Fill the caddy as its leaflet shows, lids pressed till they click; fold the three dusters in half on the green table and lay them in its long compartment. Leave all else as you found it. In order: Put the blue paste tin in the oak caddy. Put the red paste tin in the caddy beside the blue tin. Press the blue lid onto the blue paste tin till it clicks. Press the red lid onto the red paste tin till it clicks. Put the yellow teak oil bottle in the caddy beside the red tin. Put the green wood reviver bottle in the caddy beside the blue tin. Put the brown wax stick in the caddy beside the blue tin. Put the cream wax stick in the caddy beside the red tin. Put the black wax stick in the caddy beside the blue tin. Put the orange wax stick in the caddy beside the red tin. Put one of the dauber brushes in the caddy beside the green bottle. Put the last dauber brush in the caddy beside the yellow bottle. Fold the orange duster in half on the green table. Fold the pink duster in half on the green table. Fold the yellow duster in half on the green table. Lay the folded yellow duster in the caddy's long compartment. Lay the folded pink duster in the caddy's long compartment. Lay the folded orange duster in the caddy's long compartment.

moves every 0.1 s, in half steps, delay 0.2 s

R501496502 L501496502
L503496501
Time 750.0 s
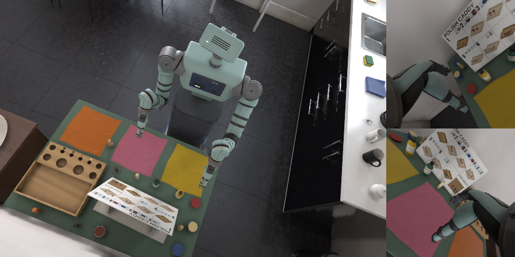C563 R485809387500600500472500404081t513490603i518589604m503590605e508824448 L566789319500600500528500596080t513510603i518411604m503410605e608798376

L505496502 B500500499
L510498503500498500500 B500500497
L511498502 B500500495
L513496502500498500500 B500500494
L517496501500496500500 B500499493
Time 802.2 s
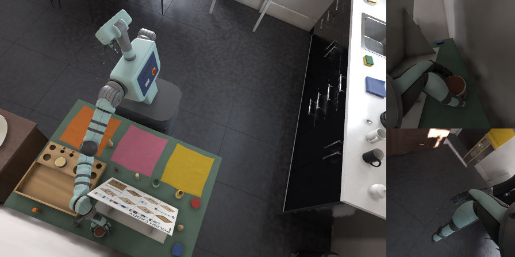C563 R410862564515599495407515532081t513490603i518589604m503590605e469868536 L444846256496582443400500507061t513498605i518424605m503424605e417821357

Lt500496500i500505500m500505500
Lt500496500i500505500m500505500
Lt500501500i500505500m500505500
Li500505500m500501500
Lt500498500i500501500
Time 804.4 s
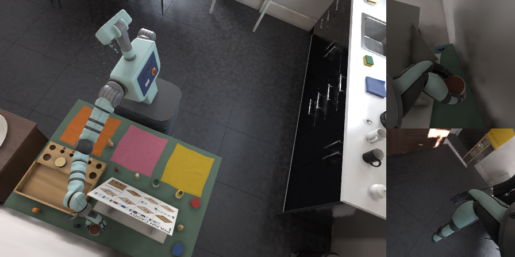C563 R410862564515599495407515532081t513490603i518589604m503590605e469868536 L440833258495582443400500509045t512491605i518435605m504432605e412816357

L462470524500510500500
L462472526500510500500
L462472530501512502500
L463474534501512502500
L467478532500512500500
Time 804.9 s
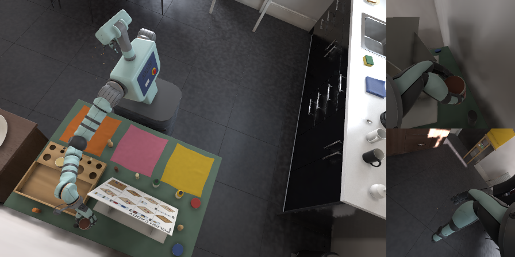C563 R410862564515599495407515532081t513490603i518589604m503590605e469868536 L427824265489582444402501520045t513491605i518434605m504432605e403818362

L472482531500518500500
L479484531500524500500
L481486532500524500500
L482486534500524500500
L483488536501524502500
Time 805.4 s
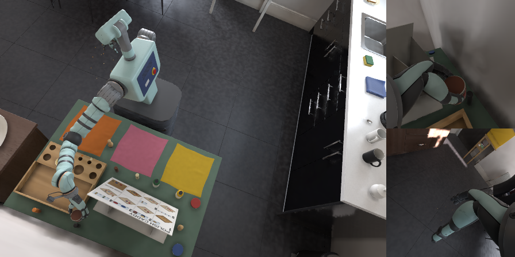C563 R410862564515599495407515532081t513490603i518589604m503590605e469868535 L419820273481582446406501534045t513491605i518434605m504432605e395821369

L481490536503526501500
L481490538502526499500
L483490537500524500500e486512522
L483490537500524500500e487510519
L483490537500524500500e484504520
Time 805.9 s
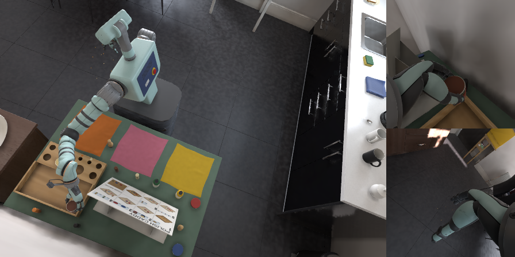C563 R410862564515599495407515532081t513490603i518589604m503590605e469868535 L412817284467582453418501558045t513491605i518434605m504432605e389824375

L481492538501524502500e481500519
L483490537503524501500e483496518
L483490537502524499500e482494517
L483490537500526500500e481494517
L481490538501526502500e481492517
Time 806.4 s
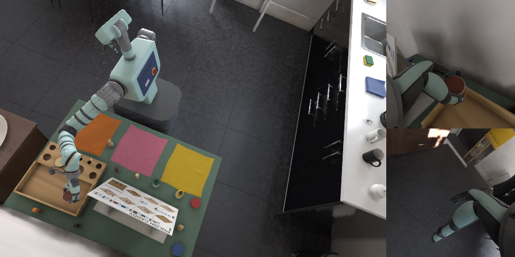C563 R410863564515599495407515532081t513490603i518589604m503590605e469868536 L407816294458582461432501573045t513491605i518434605m504432605e385825381

L483490536503524501500t503474495m500510498
L486490532502522499500
L488492527500518500500
L492494520501512502500
L498494511501506502500
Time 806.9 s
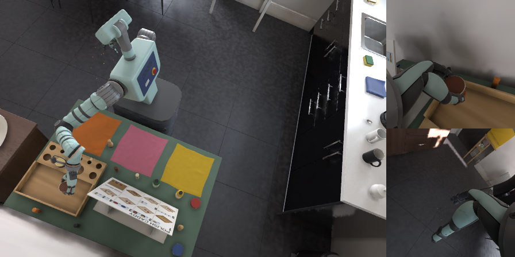C563 R410862564515599495407515532081t513490603i518589604m503590605e469868536 L400814305450582472453501588045t513491605i518434605m504432605e380823385

hold
L503496501500502500500
hold
hold
L503496501
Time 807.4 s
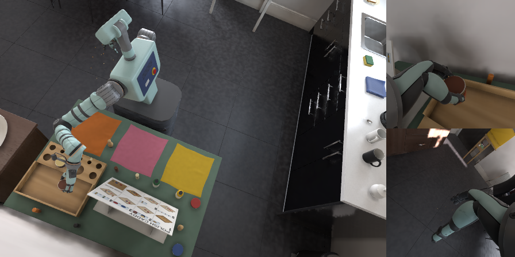C563 R410862564515599495407515532081t513490603i518589604m503590605e469868536 L399814307449582475457500590045t514491605i518434605m504432605e378821386

R501492502e499496511
R503486501e509490526 L503498501
R503482501e519484536 Le508500510
R503478501e521476537 Le509498514
R503472503e523468537 Le512496517
R503468501e524462538 Le515494520
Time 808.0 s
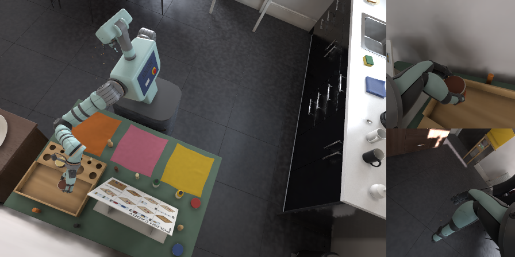C563 R410861564515599495407515532081t513490603i518589604m503590605e471866540 L399814307448582475457500590045t514491605i518434605m504432605e379821387

R503466501e524458538 Le516492522
R503462501e524454538 Le519490523
R503460501e523448537 Le521488525
R503458501e520446527 Le524486526
R503456501e513448514 Le524486526
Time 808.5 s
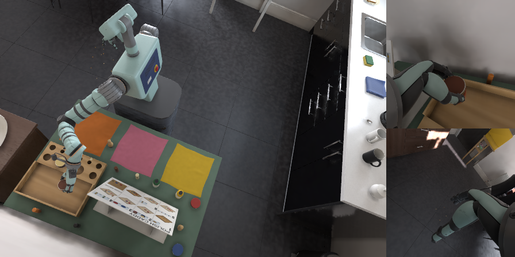C563 R410851564515599495407515532081t513490603i518589604m503590605e477855550 L399814306448582475457500590045t514491605i518434605m504432605e383818392

R503456501e508452506 Le525484525
R503458501e506454500 Le525484523
R502456499e504454499 Le525482523
R502458499e506454500 Le524480521
R503460501e507454502 Le524480521
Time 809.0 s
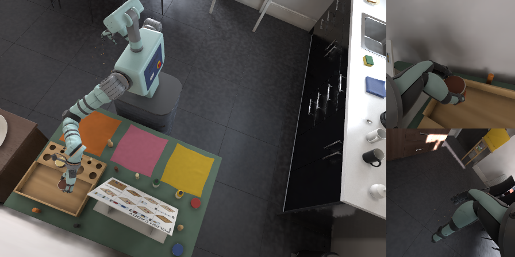C563 R410840564515599495407515532081t513490603i518589604m503590605e480841554 L399814306448582475457500590045t514491605i518434605m504432605e390814399

R503464501e506458500 Le523480518
R503466501e504464501 Le520482514
R503470501e503468501 L503496501e517484513
R501474502e502472499 L501494502e514484510
R501478502e500478500 Le511486507
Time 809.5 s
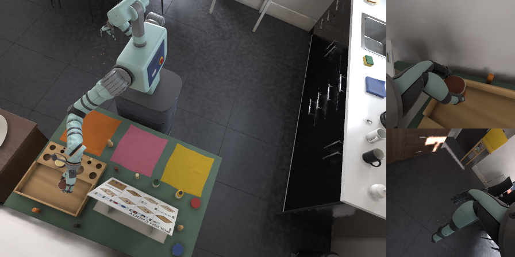C563 R410831564515599495407515532081t513490603i518589604m503590605e482829554 L399814306449582475457500590045t514491605i518434605m504432605e396808404

R503484501e500484500 Le508490506
R503488501e500490500
Re500494500 Lt501474495
hold
hold
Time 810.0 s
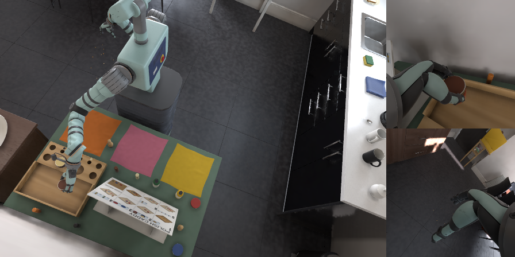C563 R410825564515599495407515532081t513490603i518589604m503590605e482824554 L399814307449582475457500590045t514491605i518434605m504432605e399805406

L504496507500504500500
L505498515500510500500
L508504529500518500500
L509508539500526500500
L510508543500528500500
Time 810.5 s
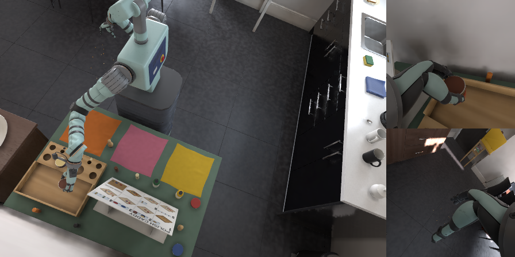C563 R410825564515599495407515532081t513490603i518589604m503590605e483824554 L399814308448582477460501592045t513491605i518434605m504432605e400806407

L509510544500530500500
L508512542500530500500
L509512539502530499500
L508512535503530501500
L507516533503528501500
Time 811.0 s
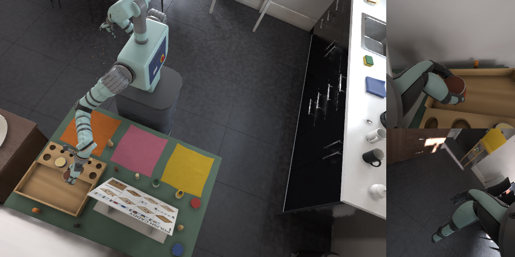C563 R410825564515599495407515532081t513490603i518589604m503590605e483824554 L401818320444582491485501599045t513491605i518434605m504432605e403810412

L508526535500520500500
L508536537500512500500
R503498501 L508544531
L507542521
L506532511
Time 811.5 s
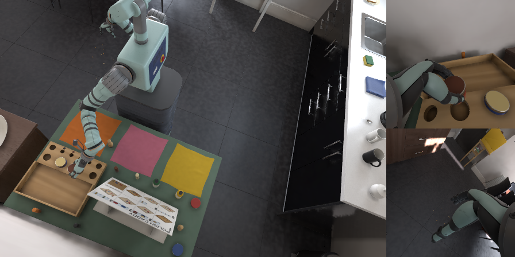C563 R410825564515599495407515532081t513490603i518589604m503590605e482824554 L402826330444582503507501600045t513491605i518434605m504432605e408813417

L504520505
L503508503
hold
hold
hold
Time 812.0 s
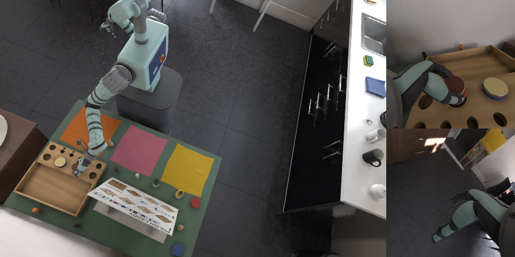C563 R410825564515599495407515532081t513490603i518589604m503590605e483824554 L403834333443582504507500600045t513491605i518434605m504432605e412816423

hold
L502498499
L502502499501500497500
L500506500
L500506500
L502506499502500499500
L503508501
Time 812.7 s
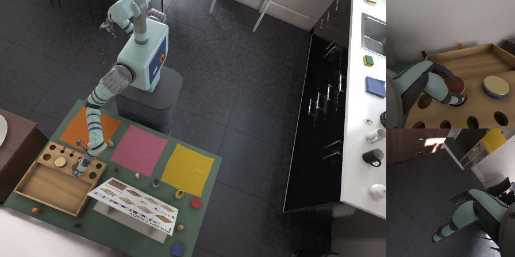C563 R410825564515599495407515532081t513490603i518589604m503590605e483824554 L403835333445583504507500600045t513491605i518434605m504432605e412816423

L503506501
L502506499
L502506499
L503508501
L503508501
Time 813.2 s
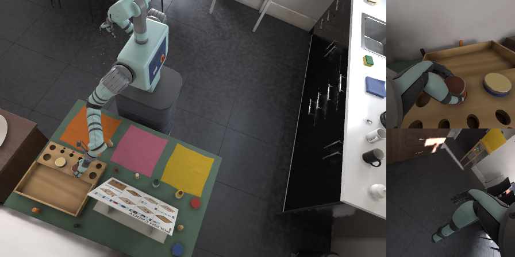C563 R410825564515599495407515532081t513490603i518589604m503590605e483824554 L403838333445583505507499600045t513491605i518434605m504432605e413817423

L502506499
L502506499
L503506501
L503504501
L502502499
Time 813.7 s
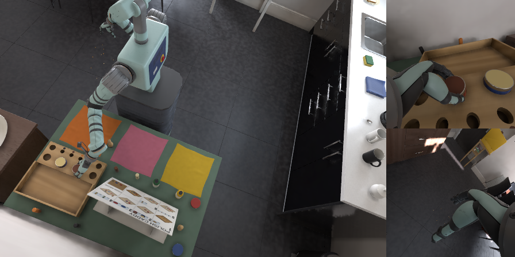C563 R410825564515599495407515532081t513490603i518589604m503590605e483824554 L403841333445583505507499600045t513491605i518434605m504432605e414817424

hold
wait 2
Lt500487499i499508499m500505500
Lt500499500i500500501m500500501
Lt500501500i500499500m500499500
L502500499t500501500i500498500m500498500
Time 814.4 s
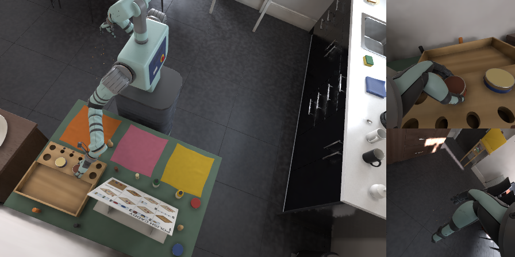C563 R410825564515599495407515532081t513490603i518589604m503590605e483824554 L403842333445583505507499600045t513492605i518434605m504432605e415818424

Lt500501500i500498500m500497500
Lt500502500i500497500m500496500
Lt500506500i500491500m500489500
Lm499487500
Lt500502500m499486500
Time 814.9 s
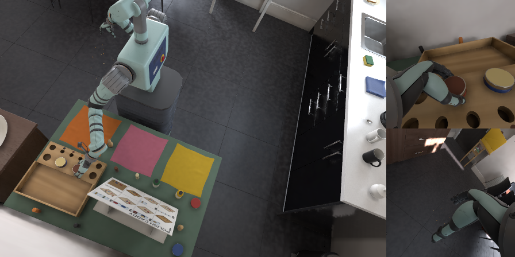C563 R410825564515599495407515532081t513490603i518589604m503590605e483824554 L403842333445583505507499600051t513495605i518431606m504432605e415818424

Lm499486500
hold
Lm498495500
Lm498497500
Lm498498501
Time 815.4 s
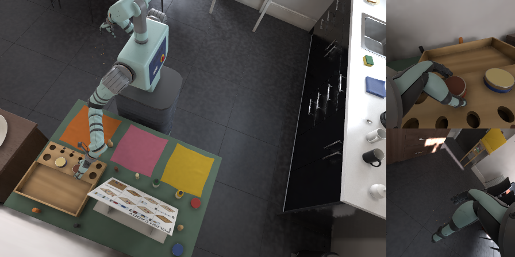C563 R410825564515599495407515532081t513490603i518589604m503590605e483824554 L403842333445583505507499600065t513499605i518424606m504419605e415818424

Lm498500501
L502494499t500507500i499492500m498492500
L502484499m498491500
L501462497m500494499
L500436500m501502500e470484481
L495426504500502500500m501505500e464478481
L489432510497506499500e468480486
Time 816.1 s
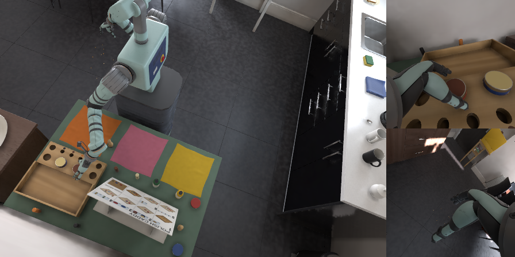C563 R410825564515599495407515532081t513490603i518589604m503590605e483824554 L403838333445583505507499600080t513505605i517415606m502410605e414817423

L483448512496512495500m501502500
L481464513494518489500
L479474513494522487500
L480480515492522488500
L476484517492522488500
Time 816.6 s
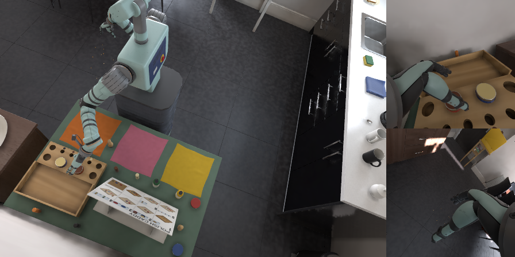C563 R410825564515599495407515532081t513490603i518589604m503590605e482824554 L400824336448585506513501599078t513506605i517415606m503415605e406813420

L473484520492524488500
L473484520492524488500
L473484520494524489500
L473486520494524489500
L473486520492522488500
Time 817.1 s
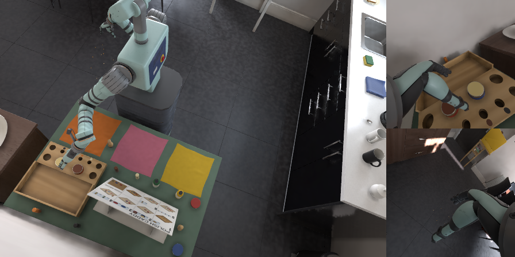C563 R410825564515599495407515532081t513490603i518589604m503590605e482824554 L392819341463592509537506593078t513506605i517415606m504415605e406812421

L473484520492522488500
L473484520492524488500
L473484520492524488500
L473484520494522487500
L473486520494522487500
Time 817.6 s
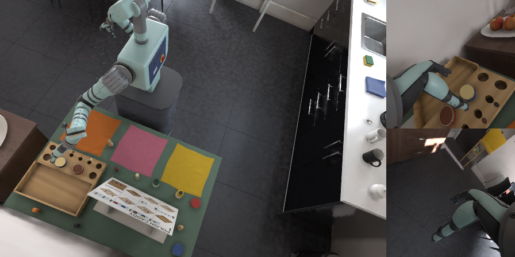C563 R410825564515599495407515532081t513490603i518589604m503590605e482824554 L384816346477597509558506581078t513506605i517415606m504415605e404811422

L473486520492524490500
L473484520492524490500
L473484520492522488500
L475486521492522488500
L477488519494520489500
